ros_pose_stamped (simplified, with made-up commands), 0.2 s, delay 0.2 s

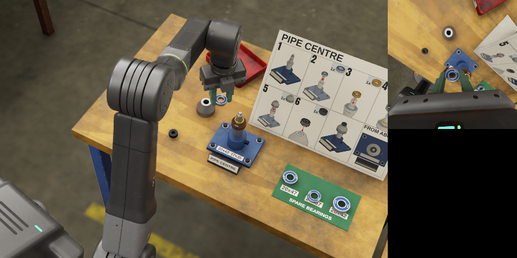R 573 -4 185, 0 -1 -100, 68 -74 0, 33. Base. Camera -270 -323 1266, 54 25 -81, 44 -90 1
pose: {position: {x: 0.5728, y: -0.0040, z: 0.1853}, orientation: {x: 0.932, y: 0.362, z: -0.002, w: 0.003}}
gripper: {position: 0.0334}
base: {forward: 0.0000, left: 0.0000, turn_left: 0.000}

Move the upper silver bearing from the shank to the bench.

pose: {position: {x: 0.5721, y: 0.0567, z: 0.1104}, orientation: {x: 0.932, y: 0.362, z: -0.001, w: 0.000}}
gripper: {position: 0.0225}
base: {forward: -0.0001, left: 0.0000, turn_left: 0.000}
